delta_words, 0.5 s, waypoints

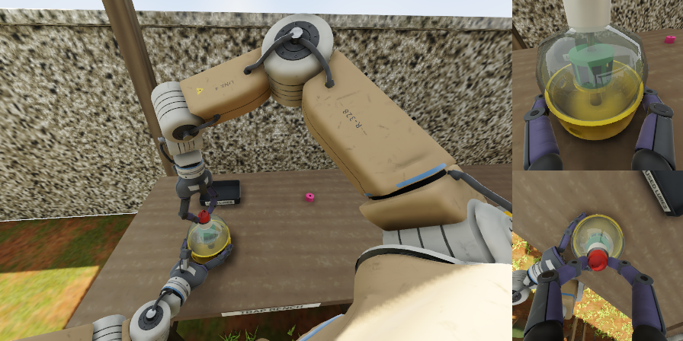R -149 380 324, 0 100 0, 66 0 75, 25, tips 0 -21 145, 0 21 146. L -148 506 313, 22 29 93, 97 1 -24, 126, tips 0 67 147, 0 -75 146. Base. Head -41 35. Camera 543, 0 58 82, 100 0 0

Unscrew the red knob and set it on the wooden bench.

R up 1 ccw 44 close 15t500515494i500477491 L right 0 tipaway 0 close 15t500482503i500523507
